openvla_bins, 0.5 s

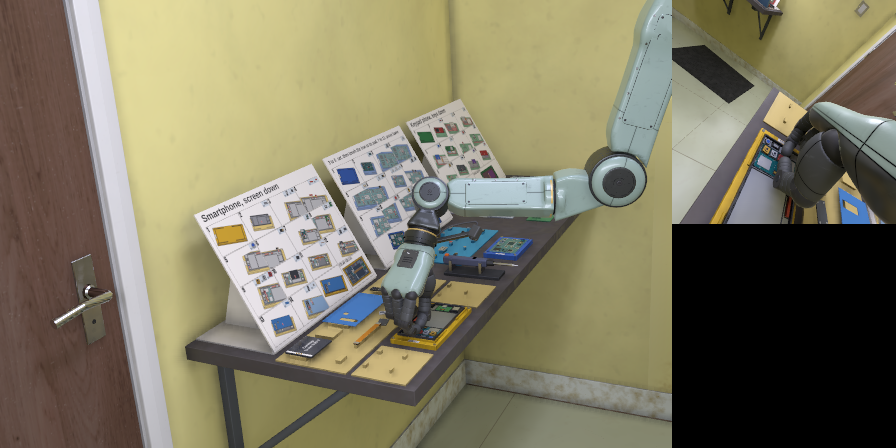R 152 205 1482, 8 95 29, -55 29 -78, 0, tips 22 45 128, 25 66 129, 8 54 77, -14 51 68. Base. Camera 649, -9 -95 -29

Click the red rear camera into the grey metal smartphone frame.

127 119 125 128 128 128 0 128 128 128 127 129 128 128 128 128 128 128 128 128 128 128
